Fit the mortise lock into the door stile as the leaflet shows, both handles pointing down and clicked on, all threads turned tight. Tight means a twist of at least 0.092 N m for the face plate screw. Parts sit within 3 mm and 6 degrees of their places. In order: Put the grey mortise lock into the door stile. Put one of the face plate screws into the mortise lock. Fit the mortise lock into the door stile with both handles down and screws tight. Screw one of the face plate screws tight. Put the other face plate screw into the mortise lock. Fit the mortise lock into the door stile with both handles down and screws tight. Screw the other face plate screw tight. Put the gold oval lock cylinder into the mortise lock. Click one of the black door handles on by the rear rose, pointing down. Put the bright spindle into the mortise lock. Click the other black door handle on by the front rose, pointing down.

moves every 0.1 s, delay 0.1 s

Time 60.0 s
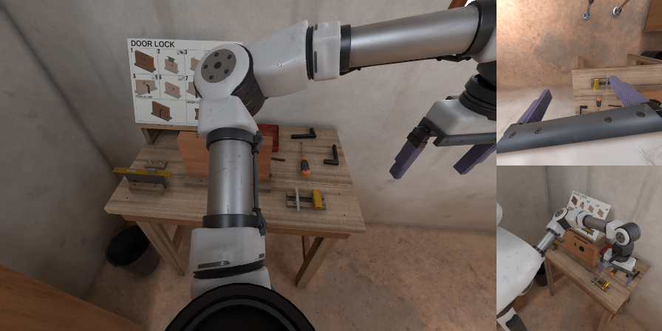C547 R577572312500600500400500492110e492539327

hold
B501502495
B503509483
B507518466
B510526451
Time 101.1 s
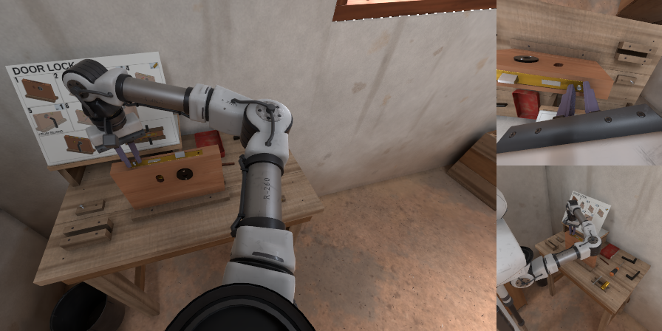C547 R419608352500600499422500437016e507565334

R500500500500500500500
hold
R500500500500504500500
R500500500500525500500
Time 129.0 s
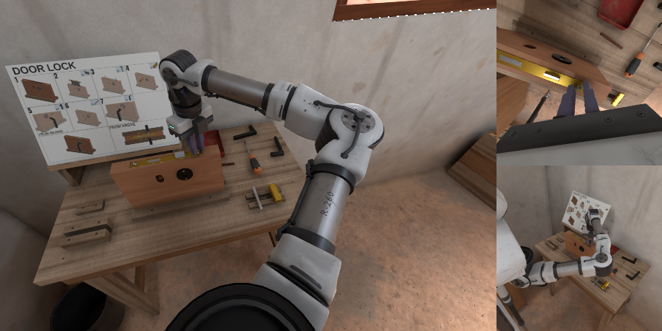C547 R461608364499600500554500584016e541560322

R500500500500440500500e499513503
R500500500500440499500
R500500500500440500500
R500500500500440500500e500494499
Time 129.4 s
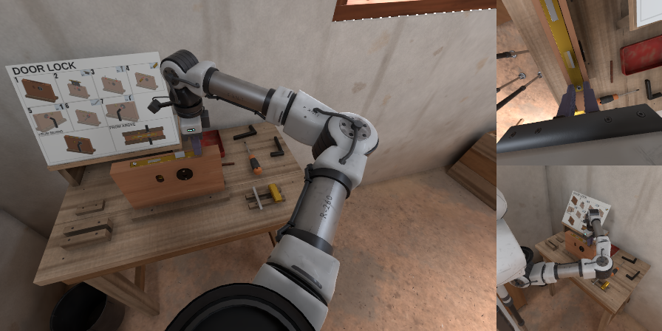C547 R461608364499600500471500596016e541565322

R500500500501440500500
R500499500501440499500
R500500500500439499500
R500500500500439500500e500495499
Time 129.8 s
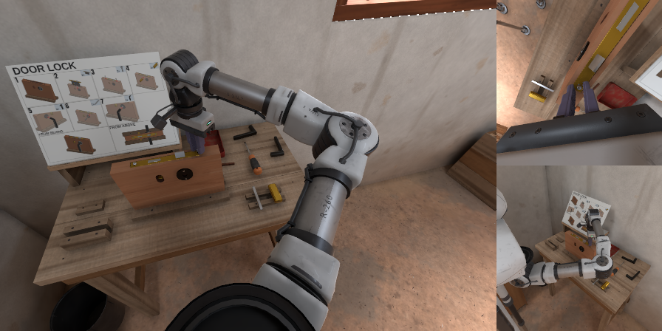C547 R461608364499600500408499539016e541565323

R500500500500444500484e500489498
R500500499501464500500
hold
R500500500500498500500
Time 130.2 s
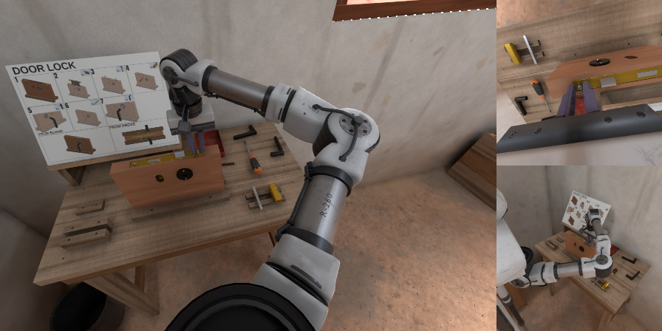C547 R461607364499600499406499467016e541563322

hold
hold
R500500501500504500500
R500500501500525500500
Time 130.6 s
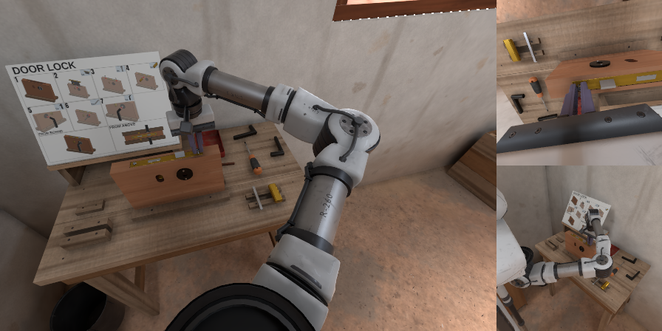C547 R461608364499600499406499465008e541563322

R500500501500547500500
R500500501500558500500
R500500501500561500500
R501500501500562501500
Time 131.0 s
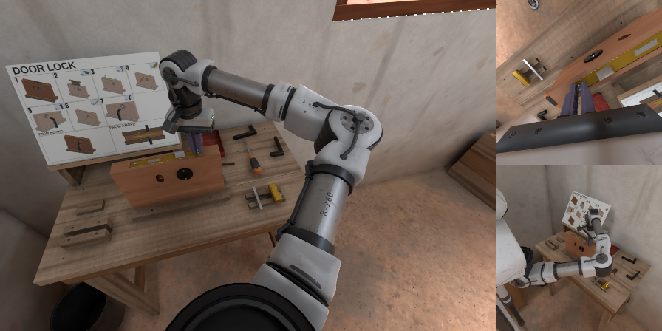C547 R461608364499600499402499519008e541560322

R501500501500562501500
R501500501500562500500
R501500501500562500500
R501500501500561500500
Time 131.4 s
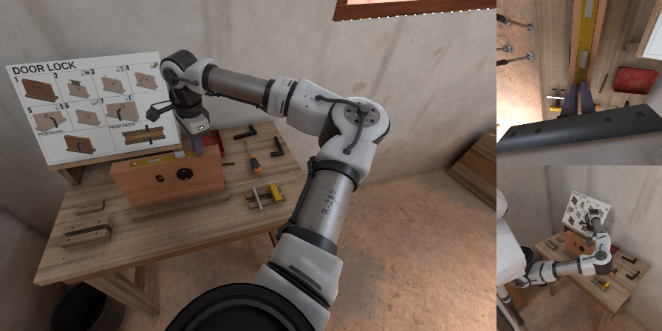C547 R461608364498600500452499588008e541556320

R501500501499561500500
R501500500499562500500
R501500500500562500500
R501500500500562500500e499496499
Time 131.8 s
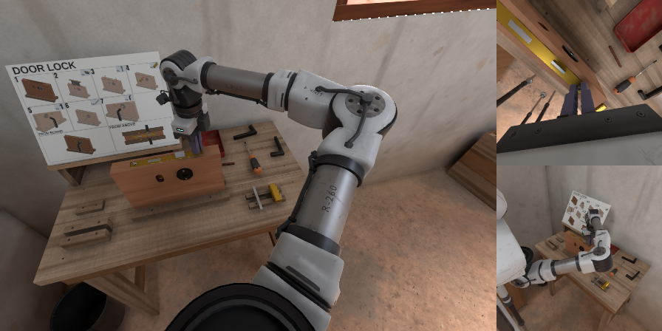C547 R461608364498600500537501593008e541550319

R501499500499562500500
R501499500499561500500e500500500
R501499500500560500500e500502501
R501499500500561500500
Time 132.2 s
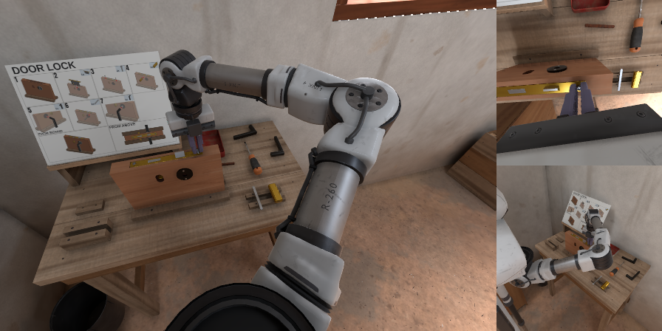C547 R461608364499600500596501530008e540548318

R501499500499561500500e499501501
R501499500499561500500e500502501
R501499500500561500500
R500499500500561500500e500500500
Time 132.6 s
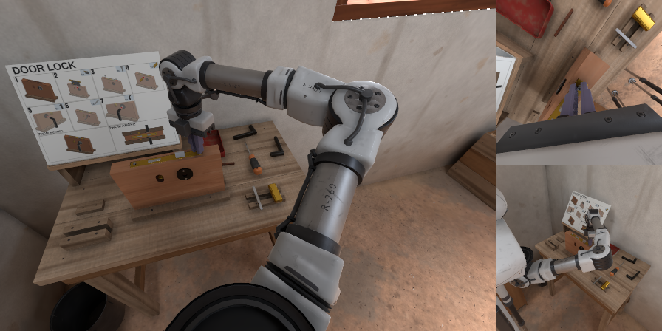C547 R461608364499600500584500445008e540549319

R500499500500561500500
R500499500500561501500
R500499500500557501500e498487496
R500499500500536500500
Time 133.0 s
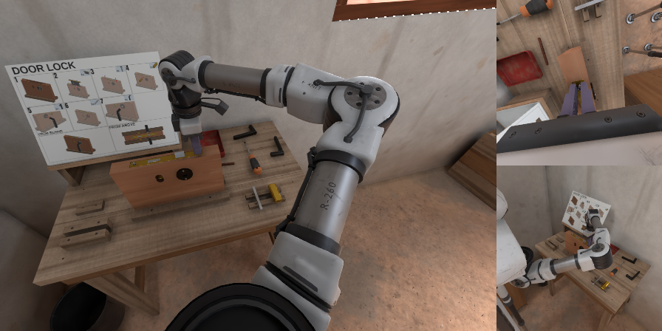C547 R461608364500600500511500401008e540546318

R500499500500514500500
hold
hold
hold
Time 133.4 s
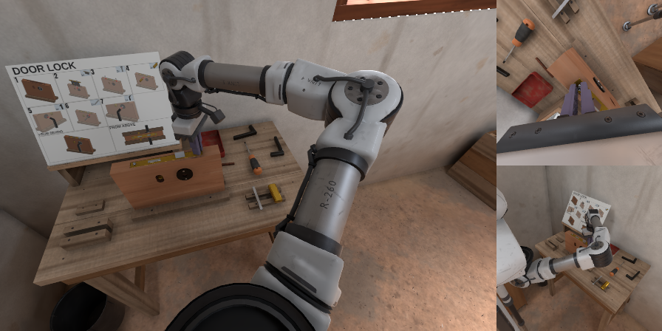C547 R461608364500600500479500402008e539544317

hold
hold
R500498500
hold
hold
R500498500500500500510
R500498500500500500508
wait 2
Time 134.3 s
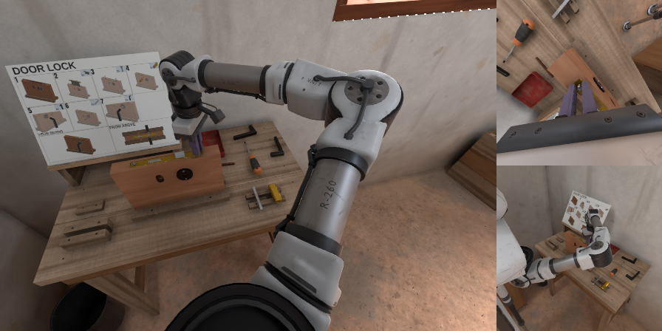C547 R461608364500600500479500402018e539544317

R500501500500487500500
R500501500500463500500
R500500500500446500500
R500500500500440499500
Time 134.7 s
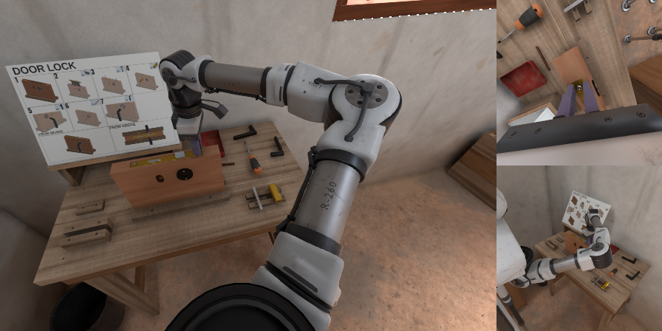C547 R461608364499600500513500401016e540546318

R500500500500439499500
R500500500500439499500
R500500500501439500500e503518504
R500501500501439500500
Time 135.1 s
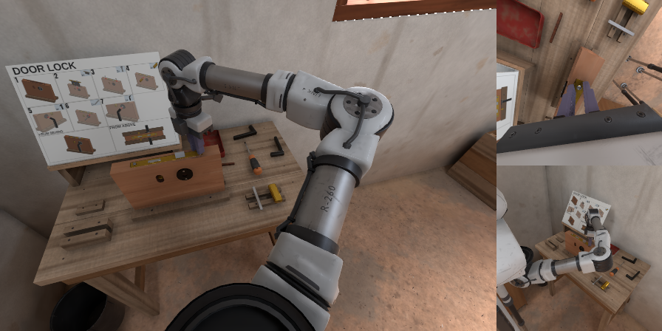C547 R461608364500600500584500446016e540552320

R500501500500439500500
R500500500500439499500
R500500500501439499500
R500500500500440500500
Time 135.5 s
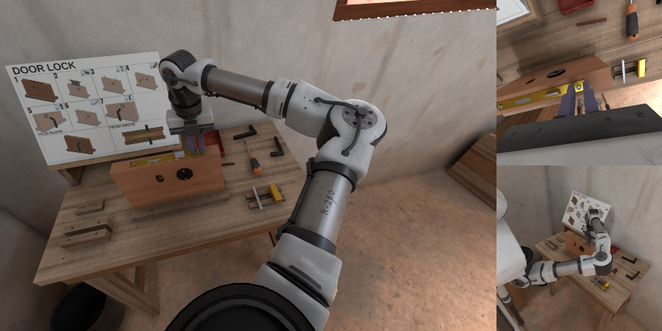C547 R461608364500600500595500531016e541558321

R500500500500440500500
R500500500500439500500
R500500500501439500500
R500500500500439500500e499513503
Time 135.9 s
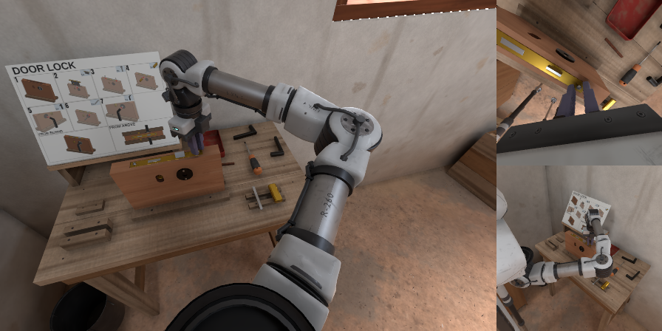C547 R461608364499600500546500589016e541562322

R500500500500439499500
R499500500501439499500e500500500
R499500500501439500500e501492498
R500499500500439500500
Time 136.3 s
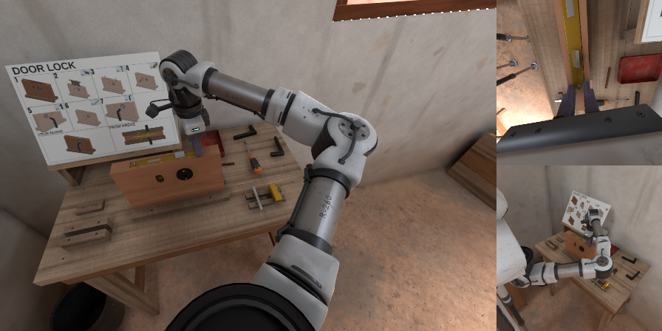C547 R461608364499600501451499587016e541565322

R501500500500439500500
R500501500500439499500
R500500500500439499500e500494499
R500499500500439500500
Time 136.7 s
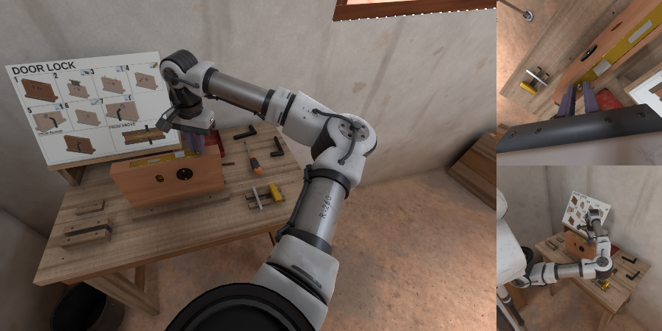C547 R461608364499600499402499518016e541566323

R500499500501453500484
R500501500500476500500
hold
R500500500500499500500
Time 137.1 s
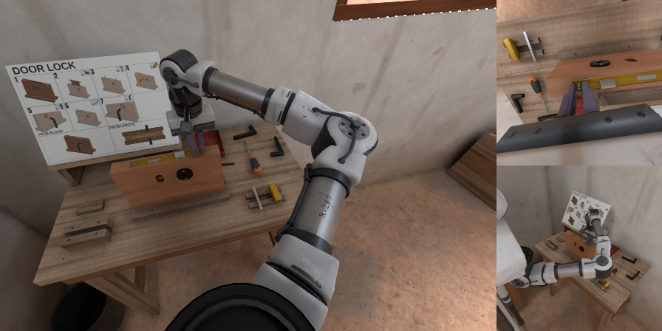C547 R461608364499600499407499464008e541565323

hold
hold
R500500500500514500500
R500500500500537500500
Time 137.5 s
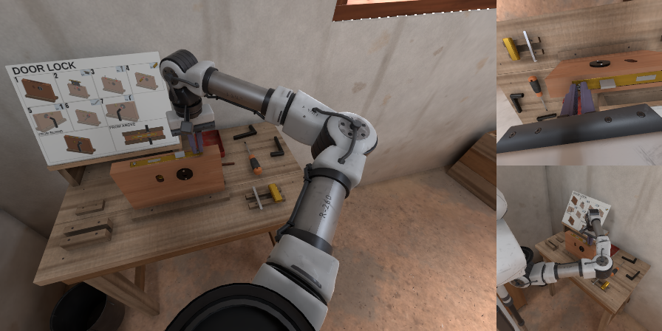C547 R461608364499600499406499465008e541565323

R500500500500554500500
R500500500500560500500
R500500500499561500500
R500500500499560501500
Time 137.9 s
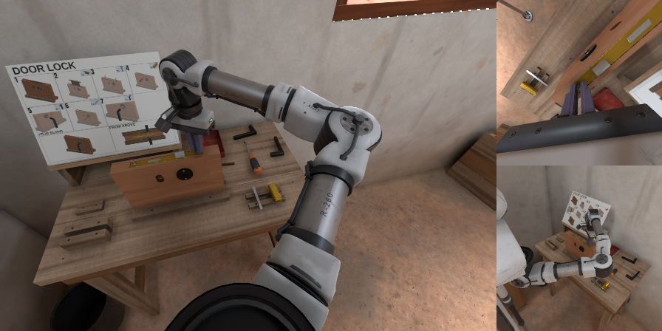C547 R461608364499600500408499540008e541562322

R500500500500560501500
R500500500500561500500
R500500500500561500500e499483496
R500500500500561500500
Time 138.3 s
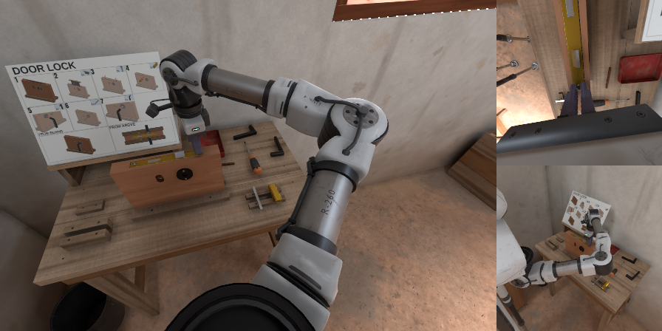C547 R461608364499600500472500596008e541557321

R500500500500561500500
R500500500500561501500
R500500500500561501500
R500500501500560500500e498490497
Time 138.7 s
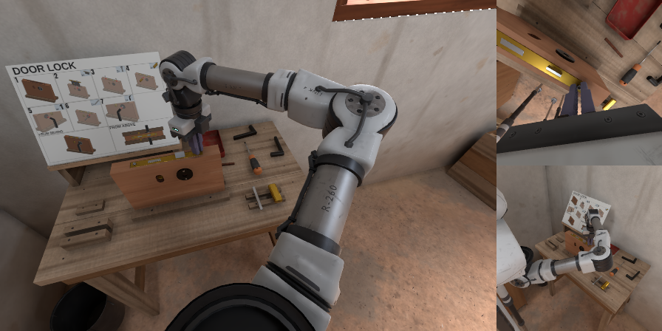C547 R461608364499600501557500582008e541550319

R500500501499560500500e499499500
R500500501499561500500
R500500501500561500500e500502501
R501500501501561500500e502503500
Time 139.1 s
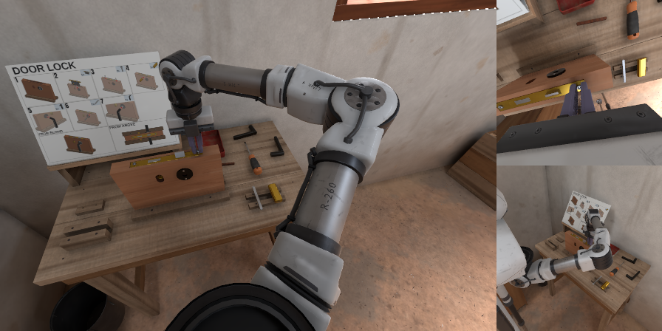C547 R461608364500600500600500509008e540547318

R501500501500561500500e501499499
R501500500500561500500e500501500
R501500500500561500500
R501500500500561500500e500497499
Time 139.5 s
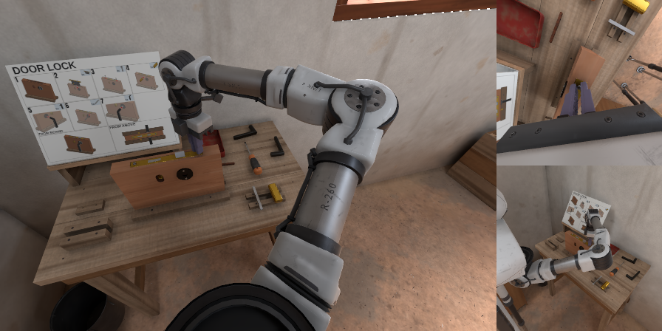C547 R461608364500600500571500429008e540548319

R501500500500561500500e500502501
R501500500500561500500
R501500500500547501500
R501499500500524500500
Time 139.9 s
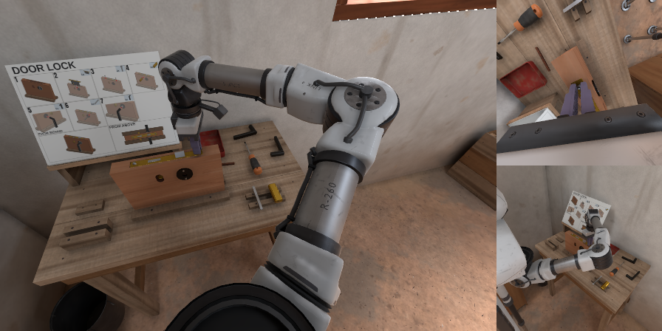C547 R461608364500600500492500400008e540547318

hold
hold
R501499500500500500510
R501499500500500500508
hold
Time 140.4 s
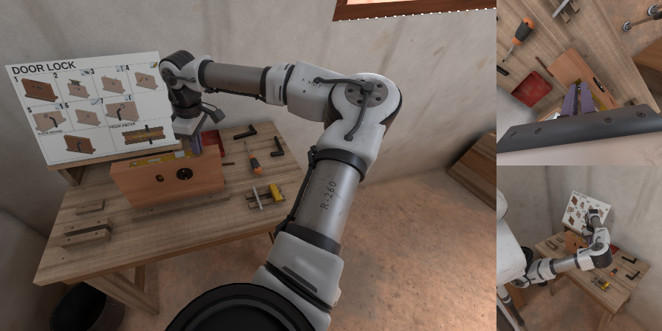C547 R461608364499600500479500402008e540546318

hold
hold
hold
R499501500500496500500
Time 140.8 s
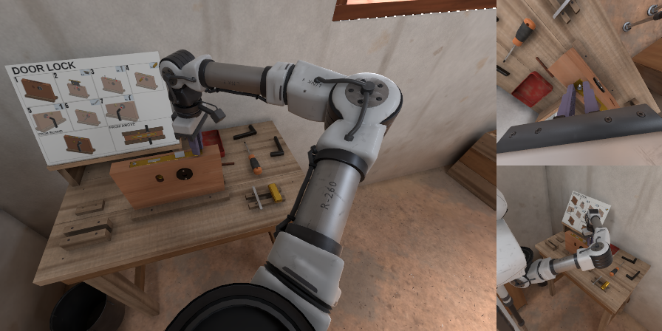C547 R461608364499600500480500402016e540545318

R500501500500475500500
R500500500500453500500
R500500500500442499500e503517505
R500500500500440499500
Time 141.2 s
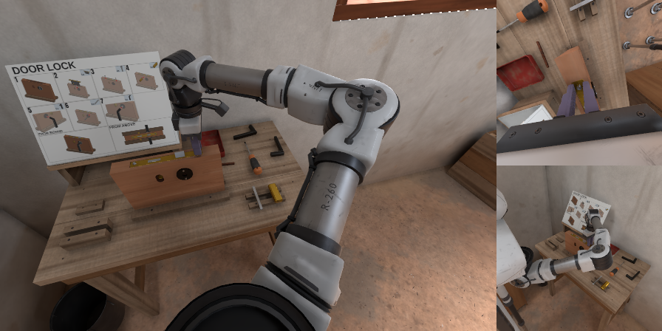C547 R461608364499600500524500403016e540548318

R499500500500439500500
R500500500500439500500
R500500500501439500500
R500501500501439500500
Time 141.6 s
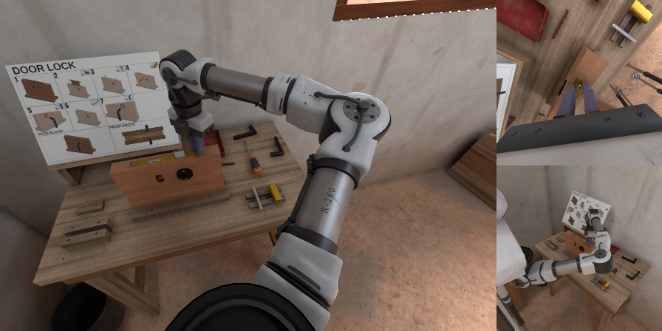C547 R461608364500600500590500457016e541554320

R500501500500439500500
R500500500500439499500e501514503
R500500500501439499500
R500500500501439500500
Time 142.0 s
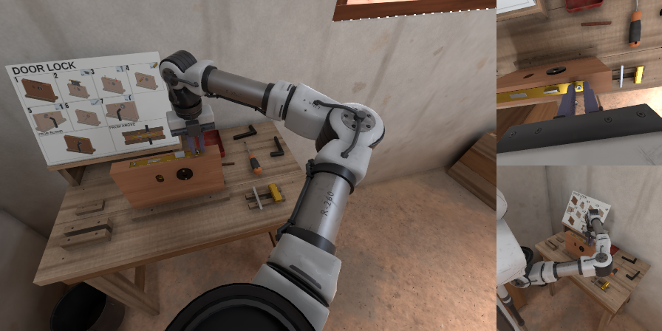C547 R461608364499600500591500542016e541560321

R500500500500440500500
R500500500500440500500
R500500500500439499500
R500500500501439499500
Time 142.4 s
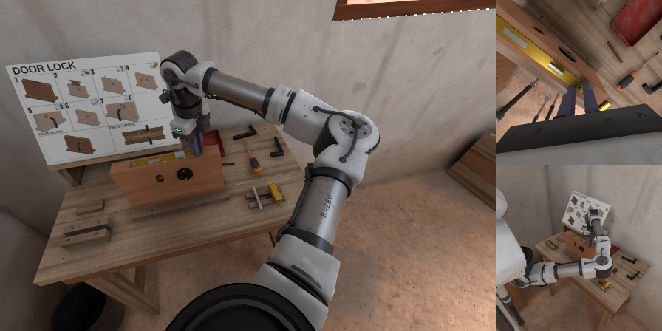C547 R461608364499600500526500597016e541564322

R499501500500439500500e500500500
R500501500500439500500e501497499
R500500500500439500500
R500500500500439500500
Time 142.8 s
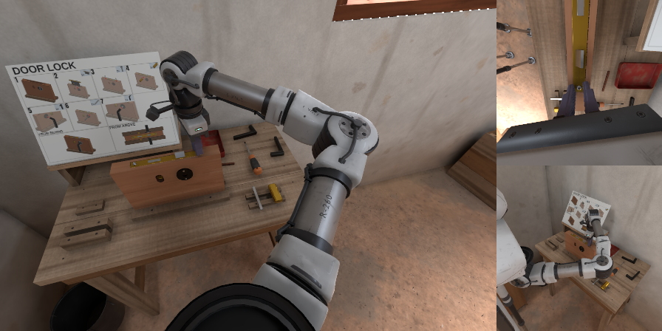C547 R461608364499600500441499581016e541564322

R500500500500439500500
R500500500501440499500e500494499
R500500500501440500500e501491498
R500500500500443500485
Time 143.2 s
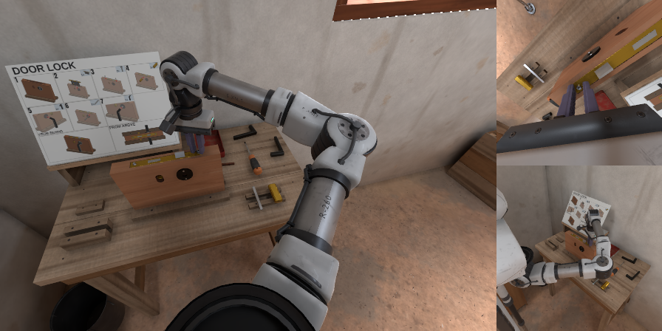C547 R461608364499600500400499507016e541565323

R500500500500463500500
hold
hold
hold
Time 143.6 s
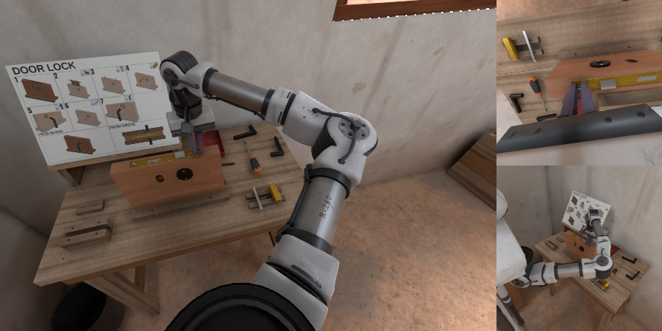C547 R461608364499600500407499464008e541565322

hold
R500500500500504500500
R500500500500524500500
R500500500500546500500
R500500500499558500500
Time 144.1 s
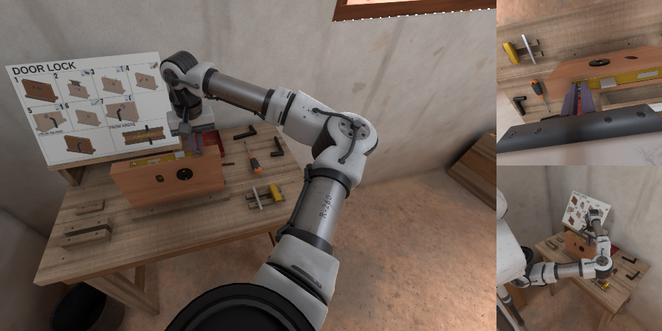C547 R461608364499600500403499477008e541564322

R500500500499560500500
R500500500500561500500
R500500500500561500500
R500500500500561501500
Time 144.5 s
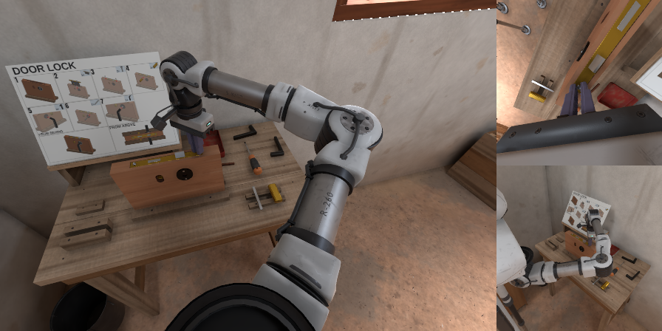C547 R461608364499600500419499558008e541560322

R500500500500561501500
R500500500500561500500
R500500500500561500500
R500500500500561501500
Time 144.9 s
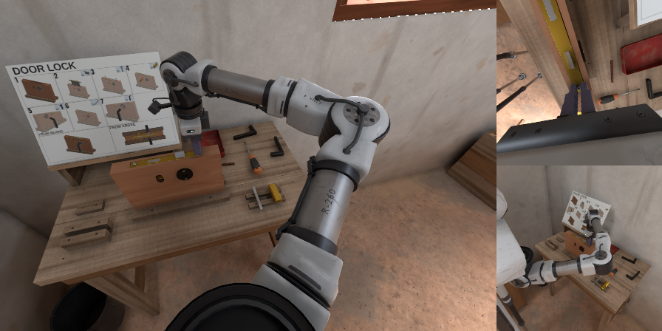C547 R461608364499600500483500598008e541555320

R500500500500560501500
R500500501499560500500
R500500501499561500500
R500500501500561500500e499497499
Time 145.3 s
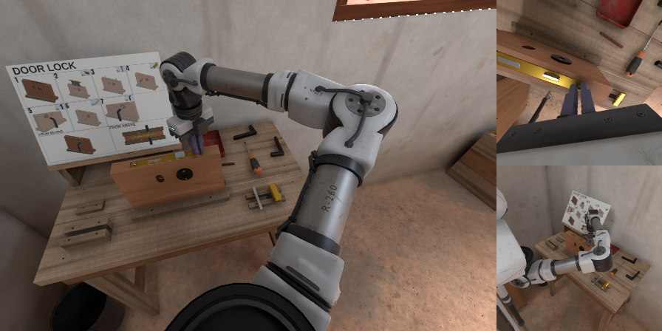C547 R461609364499600500573501569008e540550319

R500500501500561500500
R500500501500561500500e500500500
R501500501500561500500e501503501
R501500501500561500500
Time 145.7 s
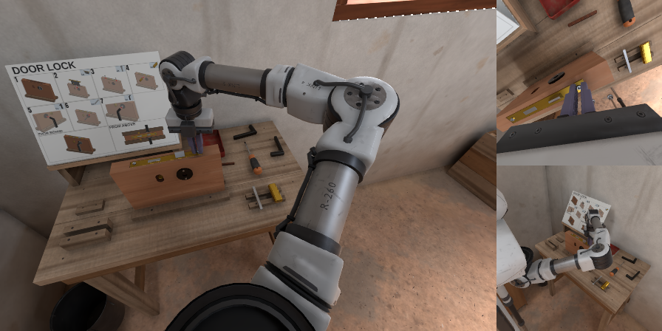C547 R461608364500600500599500488008e540547318

R501500501500561500500e501504501
R501500501500561500500
R501500501500561500500e499494498
R501500500500561500500
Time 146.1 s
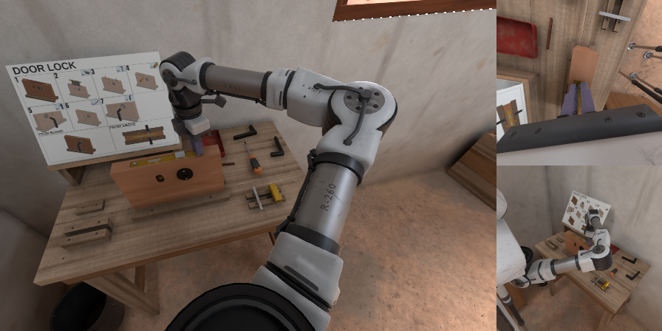C547 R461609364499600499554500416008e540548319

R501500500500556500500
R501500500500536500500
hold
R501500500500503499500
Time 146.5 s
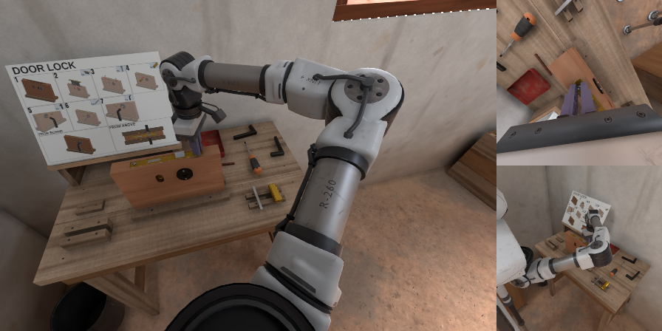C547 R461609364499600500483500401008e539543317

hold
hold
R501500500500500500510
R501500500500500500508
hold
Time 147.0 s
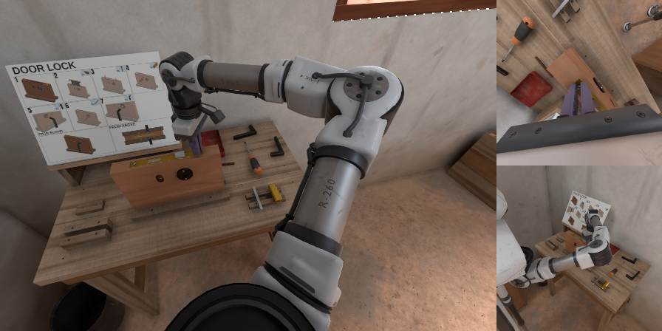C547 R461609364500600500480500402008e539543317

hold
R500500500500495500500
R500500500500475500500
R500500500500453500500
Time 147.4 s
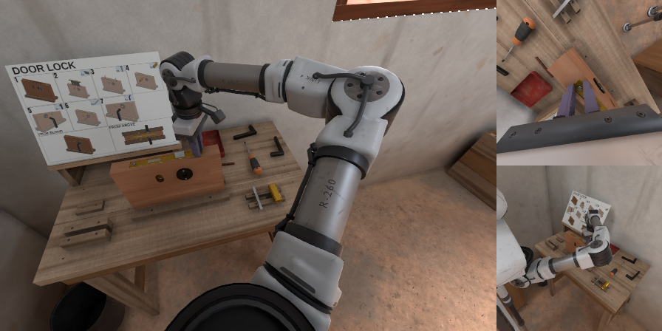C547 R461608364500600500482500402016e539543317

R500500500500442499500
R500500500500440499500e503519506
R499500500500439500500
R500500500500439500500
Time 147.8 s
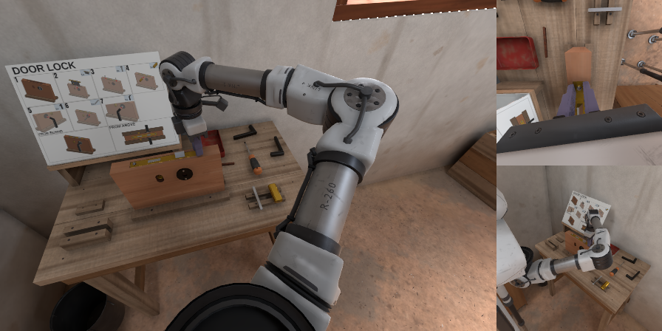C547 R462608364500600500554500416016e540549319

R500500500501440500500
R500500500501440500500
R500500500501439500500
R500500500500439499500
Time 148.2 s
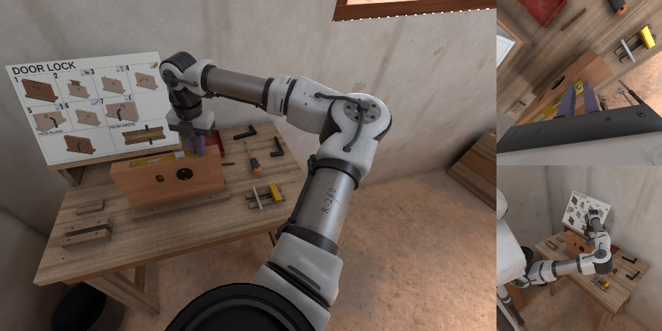C547 R461608364499600500599501488016e541555320

R500500500500439499500
R499500500500440500500
R500500500500440500500
R500500500501439500500e500514503
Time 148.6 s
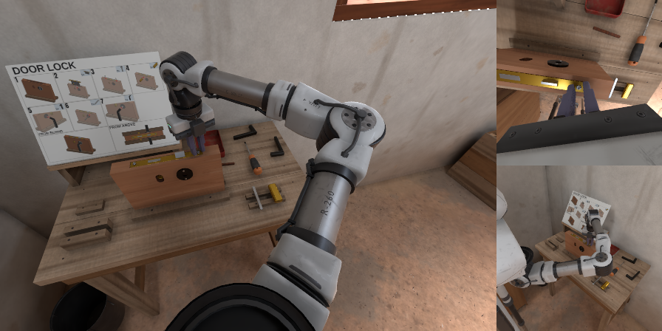C547 R461608364499600500572501569016e541559321

R500500500501439500500
R500501500500440500500
R500500500500440499500
R500500500500439499500
